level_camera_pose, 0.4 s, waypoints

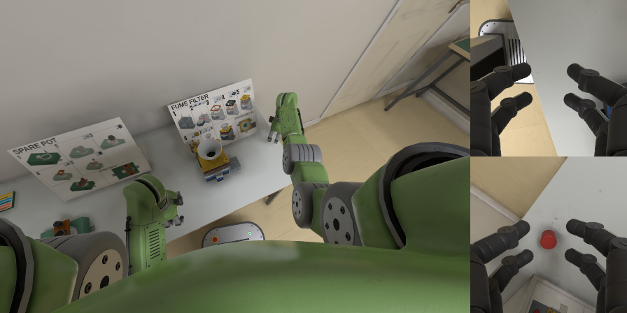R 216 802 526, 0 100 0, -42 0 -91, 37, tips 19 -27 146, 18 26 147, -18 26 147, -18 -26 147. L -220 674 109, 0 100 0, -18 0 98, 37, tips 19 26 147, 18 -26 146, -18 -26 147, -18 26 147. Base. Camera 858, 0 89 45, 100 0 0
R554700382500600500458500409037t500500500i500500500m500500500r500500500 L445668277500600500482500598037t500500500i500500500m500500500r500500500 B500500500

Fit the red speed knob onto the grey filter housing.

R554710382500600500458500409037r500499500 L445668277500600500482500598036
